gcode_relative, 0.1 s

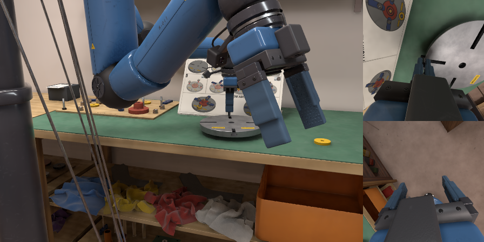R 197 -576 224, 14 -43 -89, -95 -31 0, 94. L 627 127 58, 1 0 -100, -58 -82 0, 8. Base. Camera -116 -852 337, 46 85 -26, 88 -48 -1

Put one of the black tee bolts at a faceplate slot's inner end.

T2 G91 G1 X-3.1 Y-4.4 Z0.0 A0.0 B0.0 C0.0 S0.2
